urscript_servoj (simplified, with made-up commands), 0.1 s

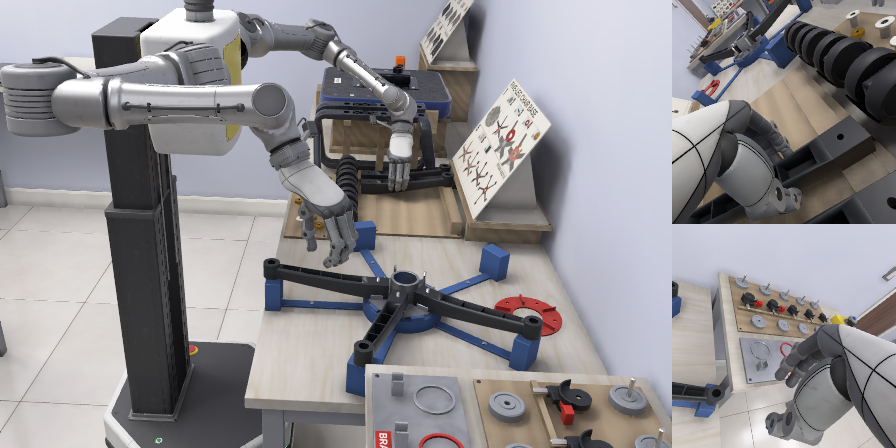R joints 107 137 -108 124 -110 65 -128, 362 -580 1093, 0 0 -100, 77 -64 0, 39, tips 14 23 134, 25 78 135, 7 79 136, -11 79 131. L joints 49 70 -69 103 111 -48 -65, 541 309 826, 0 0 -100, 0 100 0, 33, tips 14 -24 134, 25 -72 136, 6 -74 135, -11 -73 132. Torso joints 759. Base. Camera 380 -1512 1620, 0 89 -46, 100 2 4
right: servoj([1.8609, 2.3838, -1.8831, 2.1594, -1.9208, 1.1325, -2.2278])
right: rq_move(158)
right: set_thumb([0.014, 0.023, 0.134])
right: set_index([0.025, 0.078, 0.135])
right: set_middle([0.007, 0.079, 0.136])
right: set_ring([-0.011, 0.079, 0.131])
left: servoj([0.8470, 1.2281, -1.2070, 1.7922, 1.9460, -0.8401, -1.1375])
left: rq_move(173)
left: set_thumb([0.014, -0.024, 0.134])
left: set_index([0.025, -0.072, 0.136])
left: set_middle([0.006, -0.074, 0.135])
left: set_ring([-0.011, -0.073, 0.132])
set_torso([0.759])
set_base([0.000, 0.000, 0.0000])

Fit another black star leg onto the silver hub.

right: set_index([0.025, 0.079, 0.135])
right: set_middle([0.007, 0.078, 0.136])
left: rq_move(219)
left: set_thumb([0.017, -0.049, 0.127])
left: set_index([0.023, -0.061, 0.132])
left: set_middle([0.006, -0.065, 0.133])
left: set_ring([-0.011, -0.069, 0.131])
set_base([0.000, 0.000, 0.0001])
